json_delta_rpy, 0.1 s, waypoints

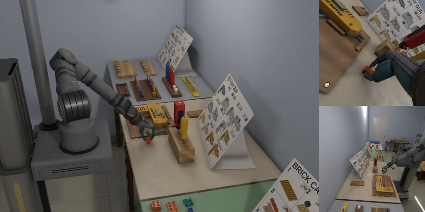R 355 225 24, 0 0 -100, 100 -7 0, 8, tips 13 25 105, 13 56 105, 5 37 62. Base. Camera 146 -1109 901, 17 87 -46, 98 -20 -1

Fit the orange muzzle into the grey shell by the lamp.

{"arm": {"position": {"x": 0.4, "y": 0.6, "z": -0.8}, "rotation": {"roll": 0.1, "pitch": 0.3, "yaw": -0.6}, "grip": 0.00, "thumb": {"thumb_x": 0.9, "thumb_y": 12.7, "thumb_z": -4.5}, "index": {"index_x": 1.9, "index_y": -11.7, "index_z": -3.6}, "middle": {"middle_x": 0.0, "middle_y": 0.0, "middle_z": -2.7}}, "base": {"forward": -0.3, "left": -0.4, "turn_left": 0.0}}
